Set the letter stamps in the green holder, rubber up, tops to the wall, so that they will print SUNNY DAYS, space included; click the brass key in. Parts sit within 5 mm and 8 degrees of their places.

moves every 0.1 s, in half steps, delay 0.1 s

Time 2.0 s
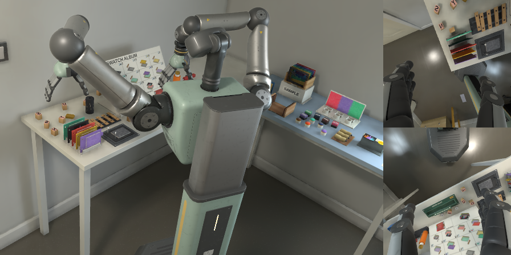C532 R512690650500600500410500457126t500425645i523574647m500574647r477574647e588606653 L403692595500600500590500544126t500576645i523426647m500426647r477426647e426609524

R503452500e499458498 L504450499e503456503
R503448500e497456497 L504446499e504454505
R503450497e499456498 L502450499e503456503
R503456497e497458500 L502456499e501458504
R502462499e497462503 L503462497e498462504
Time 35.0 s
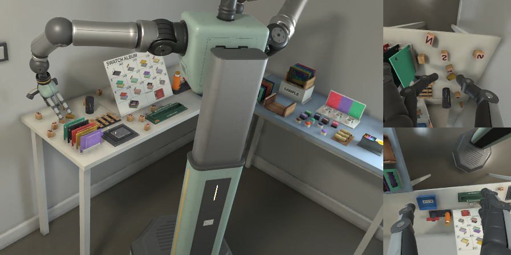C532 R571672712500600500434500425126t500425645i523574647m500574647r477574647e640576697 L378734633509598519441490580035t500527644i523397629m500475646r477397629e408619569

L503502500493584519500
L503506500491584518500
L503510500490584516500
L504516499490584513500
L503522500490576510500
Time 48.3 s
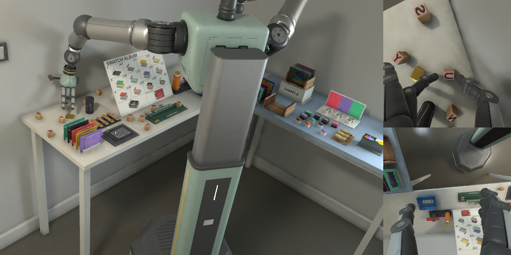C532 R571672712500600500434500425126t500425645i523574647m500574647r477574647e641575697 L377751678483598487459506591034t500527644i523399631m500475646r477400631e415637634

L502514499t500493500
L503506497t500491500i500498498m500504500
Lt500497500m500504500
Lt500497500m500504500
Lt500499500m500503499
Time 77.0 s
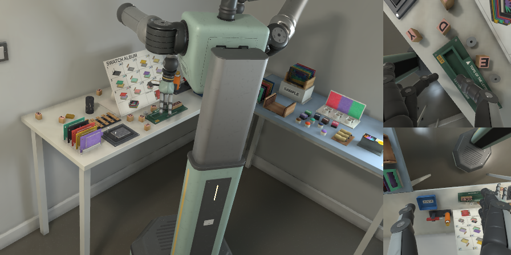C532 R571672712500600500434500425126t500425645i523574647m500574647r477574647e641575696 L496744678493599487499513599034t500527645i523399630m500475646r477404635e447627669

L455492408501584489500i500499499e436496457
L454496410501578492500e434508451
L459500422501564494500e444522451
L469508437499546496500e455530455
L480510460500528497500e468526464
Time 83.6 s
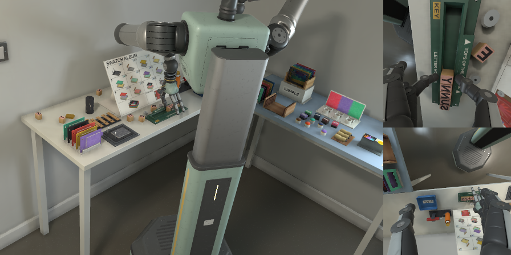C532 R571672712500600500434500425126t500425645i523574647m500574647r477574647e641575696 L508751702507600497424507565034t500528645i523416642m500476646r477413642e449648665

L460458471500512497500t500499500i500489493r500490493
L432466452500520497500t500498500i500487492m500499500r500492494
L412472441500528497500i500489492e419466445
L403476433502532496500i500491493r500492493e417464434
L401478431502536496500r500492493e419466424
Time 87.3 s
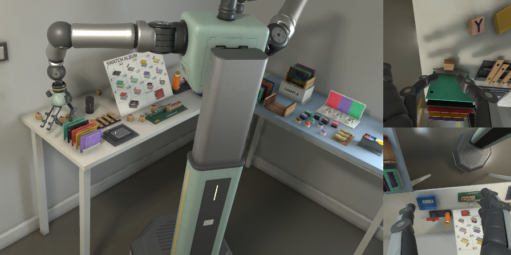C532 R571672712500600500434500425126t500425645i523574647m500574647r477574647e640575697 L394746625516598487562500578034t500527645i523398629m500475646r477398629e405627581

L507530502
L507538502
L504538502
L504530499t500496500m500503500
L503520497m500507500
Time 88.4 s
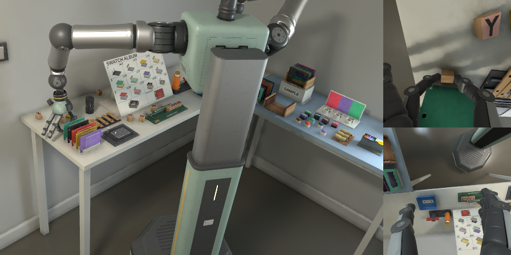C532 R571672712500600500434500425126t500425645i523574647m500574647r477574647e640575697 L394756625516598487562500578023t500522645i523398629m500481647r477398629e405631588

L503464503500502500500t500491497i500506505m500514495r500506505
L505448519500504500500i500506505r500506505
L509440536500506500500i500506505r500506505
L523440553i500507505r500507505
L541442565501500502500i500507505r500507505
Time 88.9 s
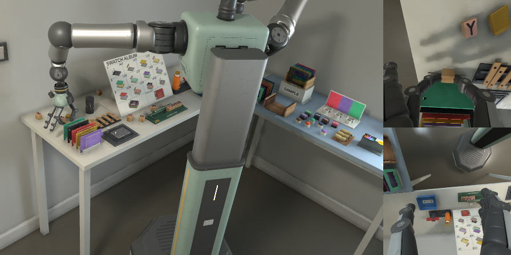C532 R571672712500600500434500425126t500425645i523574647m500574647r477574647e640575697 L396745631516598487564500576021t500522644i523406636m500483646r477406636e405627586

L560452570501490504500i500507504r500506504
L577460571499478506500i500507504r500506503
L590472571499470506500
L599482569501464504500i500506503r500503502e498498548
L606490565501458504500r500505503
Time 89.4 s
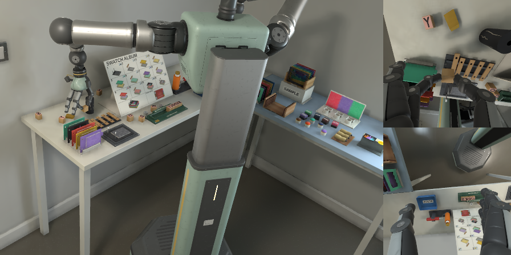C532 R571672712500600500434500425126t500425645i523574647m500574647r477574647e640575697 L415734650513599490550502587021t500522644i523415642m500483646r477415642e404626595

L608496561501454504500
L611502559503452503500i500504502r500502501
L611506556504452502500
L611510553503452500500
L610512554503450500500e518522578
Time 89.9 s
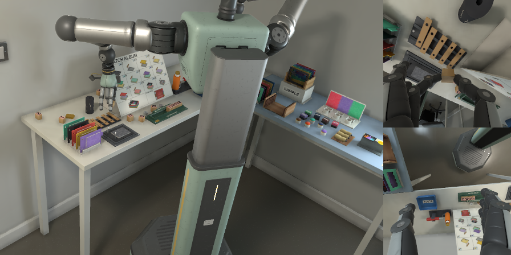C532 R571672712500600500434500425126t500425645i523574647m500574647r477574647e640575697 L444735667512599499509500600021t500522644i523421645m500483646r477418644e406631611

L609512553503450500500e525522583
L611514553504450499500e533528587
L610518552503450497500
L610518552503450497500
L609518550503450497500
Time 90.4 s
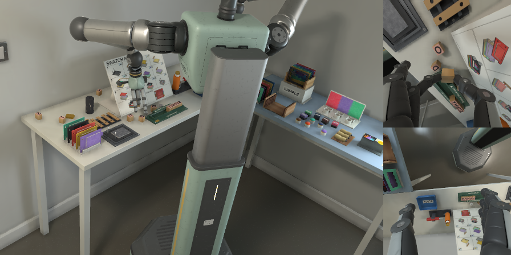C532 R571672712500600500434500425126t500425645i523574647m500574647r477574647e640575697 L477739683511599508459497591021t500522644i523422645m500483646r477418644e416639635

L602520548503452495500
L594520544503456495500
L577516537503462495500
L559512527503472497500
L545510520503478497500
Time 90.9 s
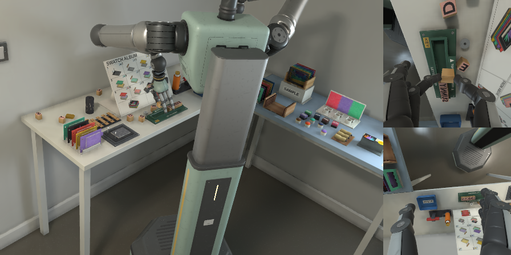C532 R571672712500600500434500425126t500425645i523574647m500574647r477574647e640575697 L501745695511598515428497569021t500522644i523422645m500483646r477418644e431650650

L525504511
L507500502502496499500
L499498498
hold
hold
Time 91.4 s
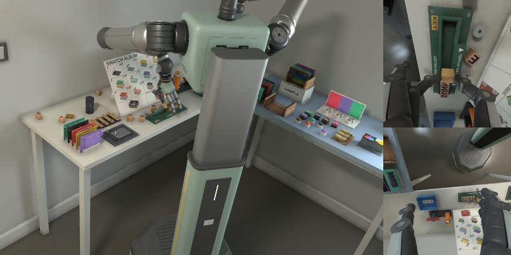C532 R571672712500600500434500425126t500425645i523574647m500574647r477574647e641575697 L504745697511598517424497565021t500522644i523422645m500483646r477418644e434651652

hold
hold
L497500497e500494503
hold
hold
hold
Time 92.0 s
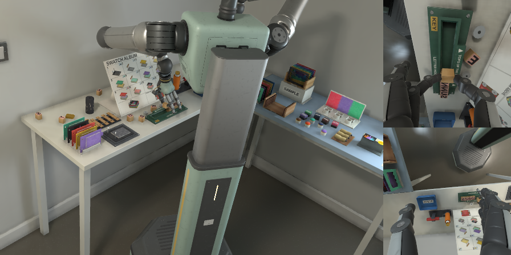C532 R571672712500600500434500425126t500425645i523574647m500574647r477574647e641575697 L504745697511598517424497565021t500522644i523422645m500483646r477418644e433650652

L507508499496502501500
L511518501491502502500
L511524501
L506526501498500501500
L503524500
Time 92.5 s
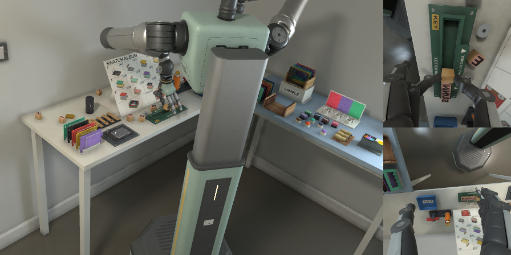C532 R571672712500600500434500425126t500425645i523574647m500574647r477574647e640575697 L506751697510599513425499566021t500522644i523422645m500483646r477418644e437653655

L500520500500500500500t500493498m500510497r500501500
L499512498t500498499m500503499r500501500
L499506498t500501500m500499500r500499500
Lr500499500
Lt500502501
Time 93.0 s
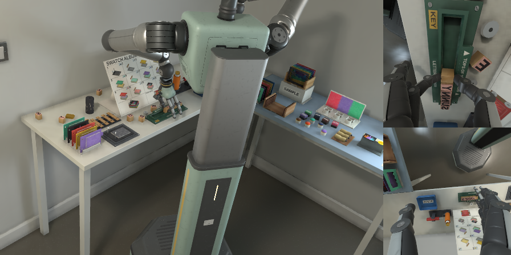C532 R571672712500600500434500425126t500425645i523574647m500574647r477574647e640575697 L505753697510599513425499566023t500522644i523422645m500481646r477418644e438654655

Lm500499500
Lt500505501m500497500
Lt500507501m500496500
Lt500508501
Lt500508501m500499500
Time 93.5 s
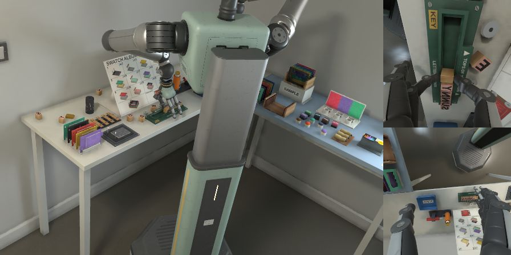C532 R571672712500600500434500425126t500425645i523574647m500574647r477574647e640575697 L506754697510599513425499566027t500523644i523422645m500478646r477418644e438655655

Lt500508501
L499498498
L497482497t500506501
L492464494497498500500
L470460473493494504500t500499500i500489494m500498500r500491494
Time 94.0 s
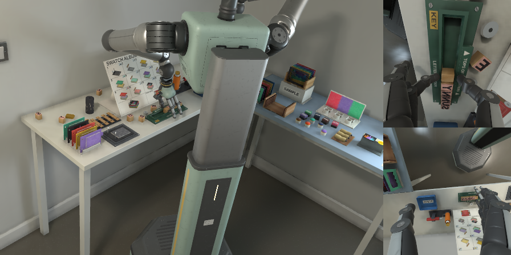C532 R571672712500600500434500425126t500425645i523574647m500574647r477574647e640575697 L505751697510599513425499566035t500530645i523422645m500477646r477418644e437653655

L442468449488490507500t500497500i500486492r500489493
L424474433482484510500t500496500i500486492r500488492e458468475
L416478427479482512500i500487491r500488491e462454482
L416484430480482514500i500489491m500499500r500490492e467444488
L426492436483484511500i500491493e474452488
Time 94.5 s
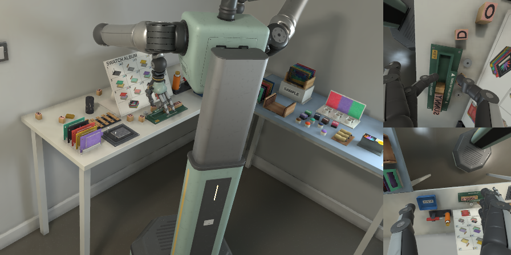C532 R571672712500600500434500425126t500425645i523574647m500574647r477574647e641575696 L487744682501600499417501556034t500527645i523405635m500475646r477404634e427642649

L445500452486488509500r500496496
L459508463491492508500r500498498
L481508480
hold
L502500499
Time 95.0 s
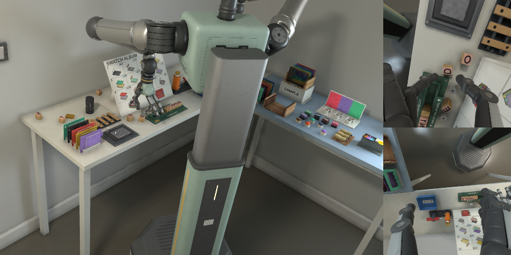C532 R571672712500600500434500425126t500425645i523574647m500574647r477574647e640575697 L475745672495599491412500548034t500527645i523397629m500475646r477398629e423640646

hold
hold
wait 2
L500498500
hold
L502498499
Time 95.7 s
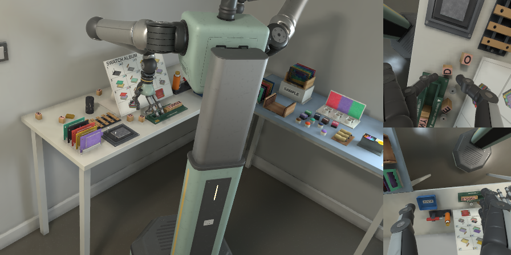C532 R571672712500600500434500425126t500425645i523574647m500574647r477574647e640575697 L475745672495599491413500548034t500527645i523398629m500475646r477398629e424640646

hold
hold
L499516496
L497532497
L497538497
L497536497t500499500m500501500
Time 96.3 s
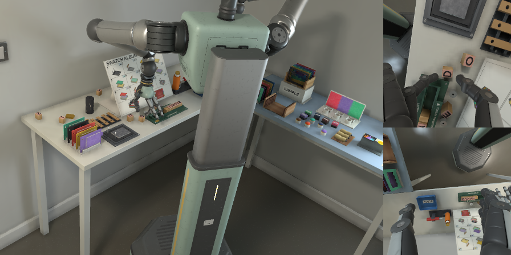C532 R571672712500600500434500425126t500425645i523574647m500574647r477574647e640575697 L475751672495599491413500549034t500527645i523398629m500475646r477398629e425643646

L500528497t500496500m500504500
L502518496m500508500
Lt500496500m500504500
Lt500496500m500504500
Lt500496500m500504500
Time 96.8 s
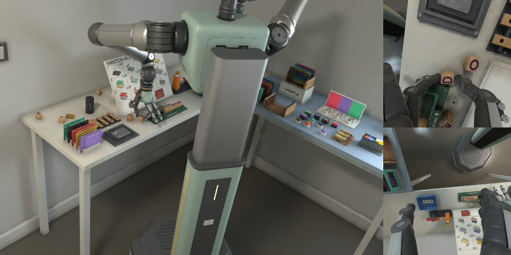C532 R571672712500600500434500425126t500425645i523574647m500574647r477574647e640575697 L475755672495599491413500549025t500523645i523398629m500480646r477398629e425645646

Lt500499500
L500496500t500498499m500505498r500501501
L500482500t500494498i500503503m500510496r500503503
L505466503t500491497i500507506m500514495r500506505
L525458518500504500500i500508506m500512495r500506505
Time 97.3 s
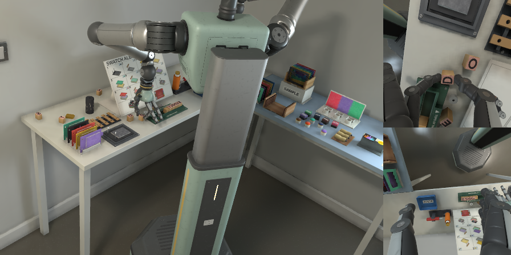C532 R571672712500600500434500425126t500425645i523574647m500574647r477574647e640575697 L475751673495599491413500549021t500522645i523400632m500482646r477400632e425644646

L549458534500510500500t500490497i500507506m500513496r500506505e539470556
L570464551500516500500i500506505r500506505e562464578
L580474559500518503500i500507504r500507505e575476578
L577484556500518503500i500505504m500513495r500507504e578496566
L570492551500516500500r500506504e576492557
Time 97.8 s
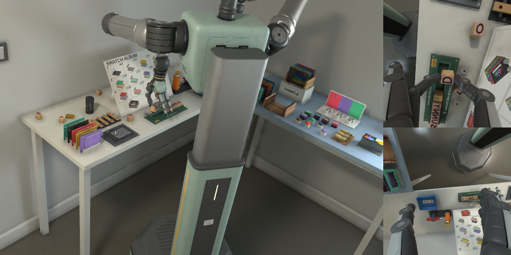C532 R571672712500600500434500425126t500425645i523574647m500574647r477574647e640575697 L495743688492599492421499561021t500521644i523413642m500482646r477411640e441638663

L551502536500512500500m500514495r500507504e564482546
L533508524r500507504e548492530
L516508510502502499500r500504502e524500514
Lr500503502e508502504
Lr500503501
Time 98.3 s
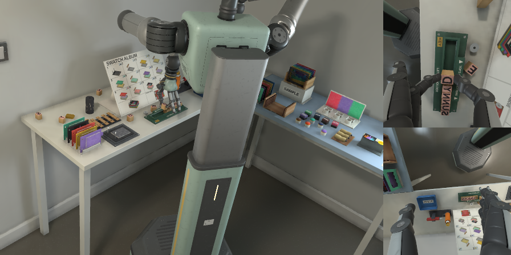C532 R571672712500600500434500425126t500425645i523574647m500574647r477574647e641575696 L501745693492599492424499565021t500521644i523413642m500482646r477418644e452635670

hold
L500498497
Lr500502501
L498504501
L495516504499500498500
L495524504
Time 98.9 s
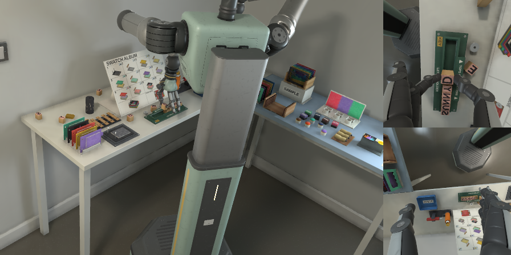C532 R571672712500600500434500425126t500425645i523574647m500574647r477574647e641575696 L501746693492599492424499565021t500521644i523413642m500482646r477422645e452636670

L500526503500500497500
L501524502
L500522500
L502516499t500496499i500499499m500507498
L502510499t500501500i500499500m500501500
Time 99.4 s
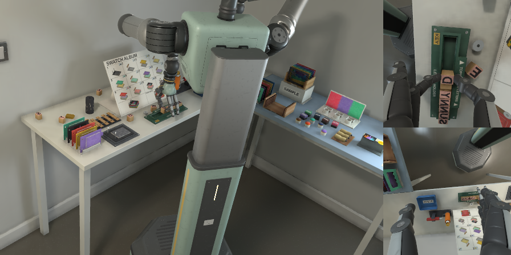C532 R571672712500600500434500425126t500425645i523574647m500574647r477574647e641575696 L501752694493599492424500565021t500521644i523413642m500482646r477422645e453641670

Lm500499500
Lt500501500i500499499
Lt500501500m500499500
Lt500501500m500499500
Lt500505500m500495500
hold
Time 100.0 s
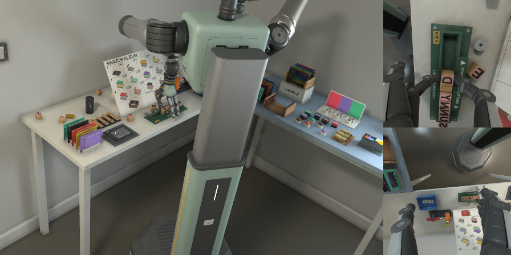C532 R571672712500600500434500425126t500425645i523574647m500574647r477574647e641575696 L502753694493599492424500565025t500523645i523414641m500480647r477422645e453641670

Lm500497500
L497498497
hold
Lt500499500i500497498m500499500r500495498
Lt500499500i500491494r500486492
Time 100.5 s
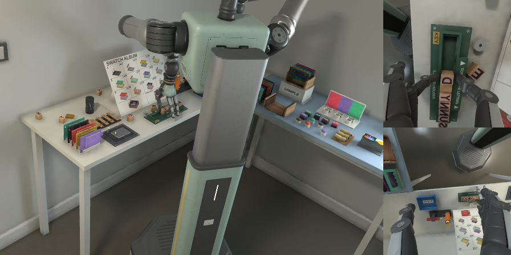C532 R571672712500600500434500425126t500425645i523574647m500574647r477574647e641575696 L501753694493599492424500565033t500527645i523414641m500476647r477422645e453641670

Li500488491r500486492
L499496498t500501500i500489492m500498500r500487491
L497482497i500492493r500488491
L495466497i500495496r500490492
L484460490503498500500i500498498
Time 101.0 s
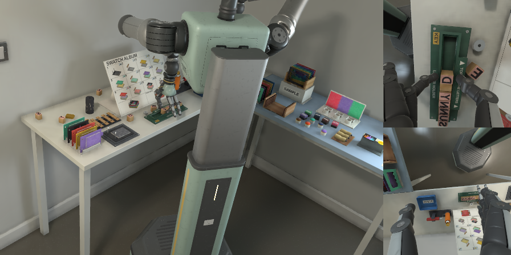C532 R571672712500600500434500425126t500425645i523574647m500574647r477574647e641575696 L501750694493599492424500565036t500528645i523400632m500474647r477402632e452639670

L468462480i500496497r500496497
L446462472506496501500
L427460465509492498500i500498498
L409460456509490498500
L398460452510490500500e404462416
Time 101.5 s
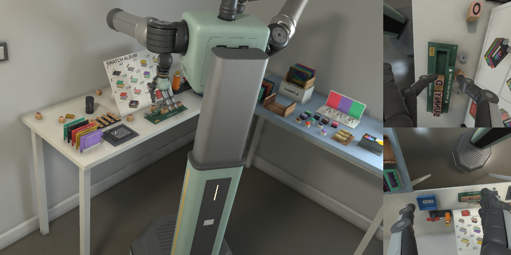C532 R571672712500600500434500425126t500425645i523574647m500574647r477574647e641575696 L488740688494600497421497561036t500528645i523398629m500474647r477397629e433631658

L391462453512490498500e407460400
L391466456512488498500e415468388
L387470458512488498500e421476373
L384472461512488498500e434478367
L384476466510488497500
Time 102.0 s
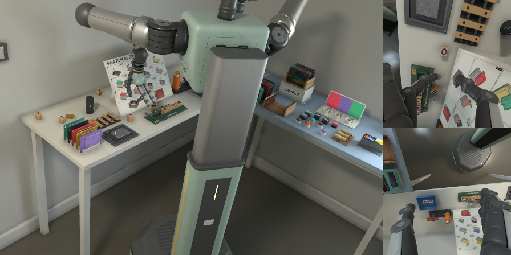C532 R571672712500600500434500425126t500425645i523574647m500574647r477574647e641575696 L458731676496600507415493552036t500528645i523397629m500474647r477398629e410622625

L382480473512486495500
L381484482513486497500
L377488490513484497500
L381494500512482495500
L380500509511478494500
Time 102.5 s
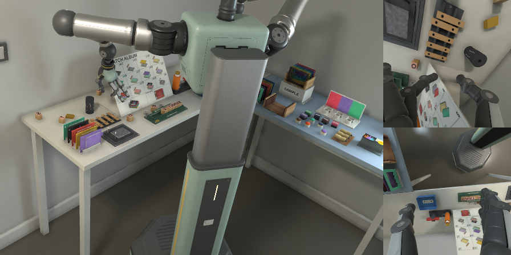C532 R571672712500600500434500425126t500425645i523574647m500574647r477574647e641575696 L422727672500598519407493537036t500528645i523397629m500474647r477398629e404622594

L390506521511474491500e498496488
L402510532511470491500e500498513
L423514545509466492500
L447522552507460489500
L470528564505454488500
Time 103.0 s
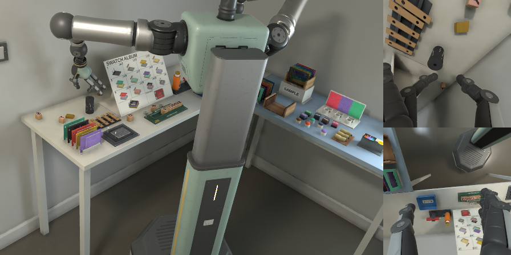C532 R571672712500600500434500425126t500425645i523574647m500574647r477574647e640575697 L397731683502596528400500506036t500528645i523397629m500474647r477398629e404623598

L487536575503448485500
L509542589502440483500
L525544596499436483500
L538538593494440484500
L546530584494446487500
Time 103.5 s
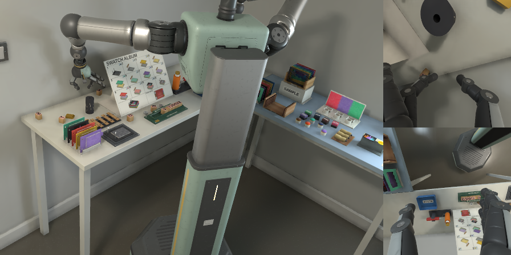C532 R571672712500600500434500425126t500425645i523574647m500574647r477574647e640575697 L399742707502596528413515453036t500528645i523397629m500474647r477398629e410633623

L547522573495452488500
L544516560494458489500
L536510543494468492500
L528506534496478495500
L514502517497488497500
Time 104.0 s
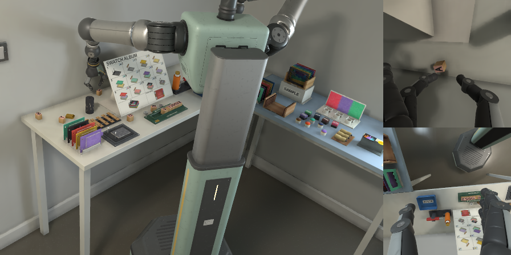C532 R571672712500600500434500425126t500425645i523574647m500574647r477574647e641575696 L409747722501597524435518427036t500528645i523397629m500474647r477398629e420640641

hold
hold
hold
hold
hold
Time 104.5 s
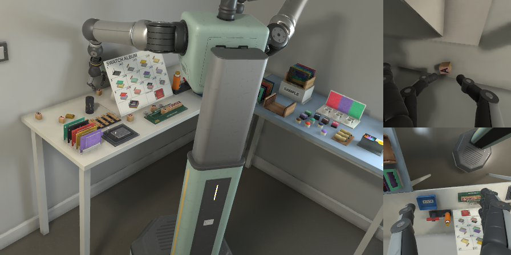C532 R571672712500600500434500425126t500425645i523574647m500574647r477574647e641575696 L410747724501597523437519424036t500528645i523397629m500474647r477398629e421640642

L503496500
hold
hold
hold
L506504501
L508510506
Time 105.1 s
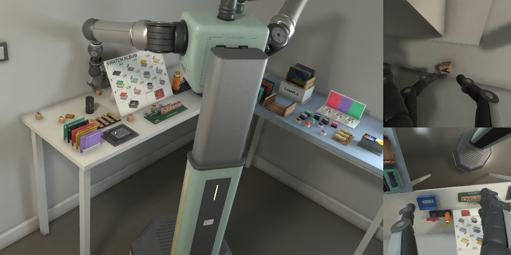C532 R571672712500600500434500425126t500425645i523574647m500574647r477574647e641575696 L411748724501597523437519424036t500528645i523397629m500474647r477398629e421641642

L509512508
L507514505
L504520502
L503522500t500499500m500502500
L503518500t500495500m500505500
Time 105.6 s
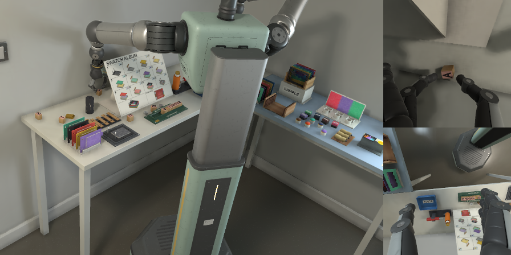C532 R571672712500600500434500425126t500425645i523574647m500574647r477574647e641575696 L412752726501597523437518424036t500528645i523397629m500474647r477398629e425644645

L502512499t500492500m500505500
Lt500496500m500505500e508500506
Lt500496500m500505500
Lt500496500m500505500
Lt500499500m500502499
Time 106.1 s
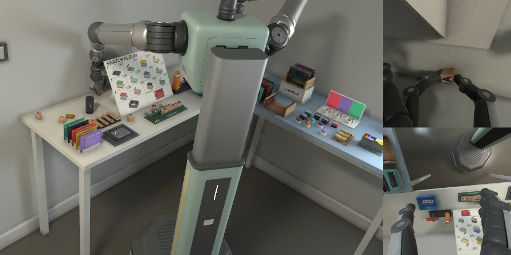C532 R571672712500600500434500425126t500425645i523574647m500574647r477574647e641575696 L412754726501597523437519424024t500522645i523397629m500480647r477398629e425645646

L500496497t500496499i500502502m500507498r500501501
L499482493501502502500t500493497i500506505m500512495r500504504
L496466485504506502500t500491497m500515495r500508506
L480460467507514505500t500491497i500506505r500507506
L469464447508526509500t500490497i500506505m500514495r500506505
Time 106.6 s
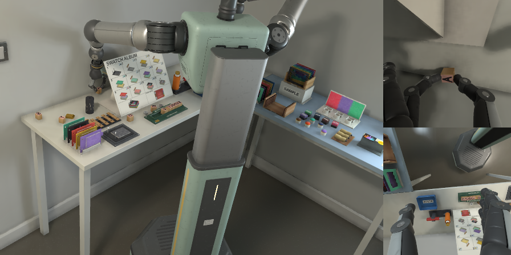C532 R571672712500600500434500425126t500425645i523574647m500574647r477574647e641575696 L410749723500597525433519428022t500521645i523403634m500482646r477404635e420641640

L458460434509538514500i500506505r500507505
L454456426508548516500i500507505
L457450419505562522500e461450418
L465446417502574527500r500504503e469446419
L479448421500582531500i500502501r500505503
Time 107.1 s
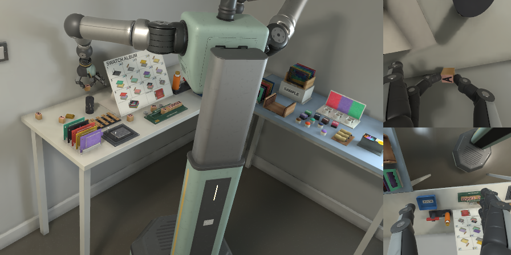C532 R571672712500600500434500425126t500425645i523574647m500574647r477574647e641575697 L398737702498595531404507473022t500521645i523411640m500482646r477411640e407628616

L493452425497588531500i500503501r500504502
L511456431496590532500i500503502r500501500
L524462438494588534500i500504502r500501500
L541468443491590533500i500505502r500503502
L553472448490592532500i500502501r500505502
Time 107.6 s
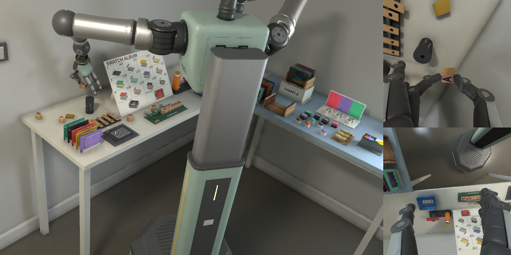C532 R571672712500600500434500425126t500425645i523574647m500574647r477574647e640575697 L402726684494595530418479553021t500521645i523417643m500482646r477416642e404621597

L563478453490590532500i500503501
L572484459487592531500i500504502r500502501
L578490466486590530500i500504502r500503501
L584496472487588529500
L591502479486590527500
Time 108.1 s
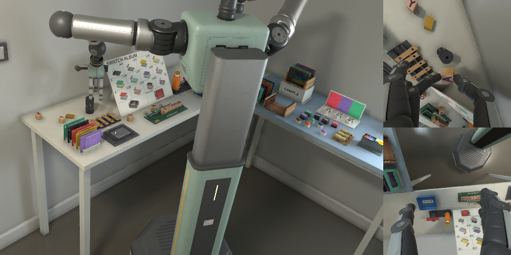C532 R571672712500600500434500425126t500425645i523574647m500574647r477574647e640575697 L423723673490596525504475597021t500521645i523421645m500482646r477422645e404620592

L592506486482588525500
L599510494482592525500
L601516502482590522500
L603520511481588521500
L605522517479590522500
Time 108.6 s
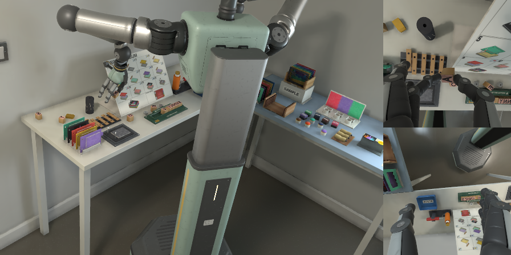C532 R571672712500600500434500425126t500425645i523574647m500574647r477574647e640575697 L447727672486597519575498566021t500521645i523421645m500482646r477423645e407620617

L606524521478590521500
L607528526478590518500
L605530530477590516500
L604532531479588515500
L602532532477586513500e608516608
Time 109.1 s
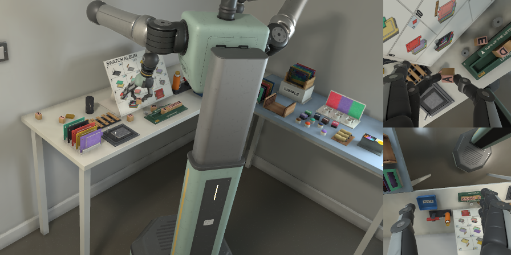C532 R571672712500600500434500425126t500425645i523574647m500574647r477574647e640575697 L477736681481597512595521477021t500521645i523421645m500482646r477423645e429625655

L598530533476584512500
L586526532479576509500
L570524525484562506500e586504551
L552518516488546505500e569500536
L536510512491532502500e546502521
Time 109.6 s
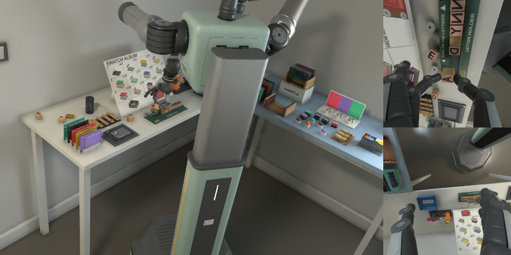C532 R571672712500600500434500425126t500425645i523574647m500574647r477574647e640575697 L497743689478597507562520424021t500521645i523421645m500482646r477423645e455627673

L519506505496518501500
hold
hold
hold
hold
